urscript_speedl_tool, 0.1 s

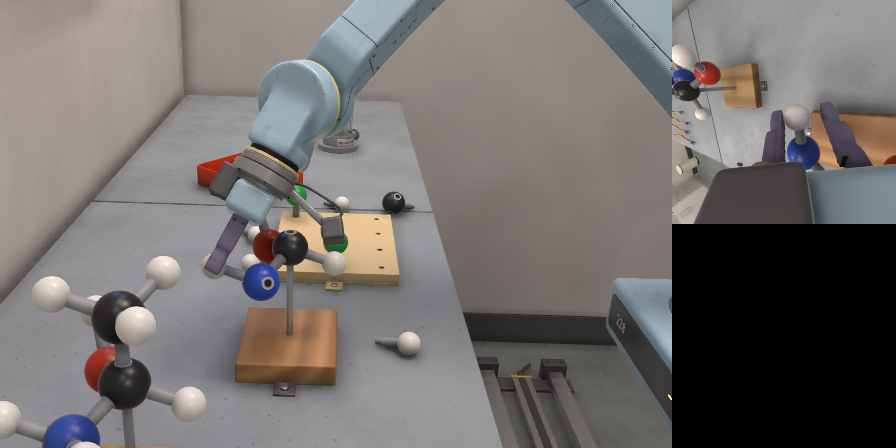R -113 333 715, -46 79 -41, -12 40 91, 37. Base. Camera 475, 1 37 93, 100 -3 0

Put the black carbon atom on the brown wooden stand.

speedl(in_tool([0.003, -0.007, -0.049, -0.02, -0.05, -0.05]), a=5)
rq_move(123)
set_base([0.000, 0.000, 0.00])
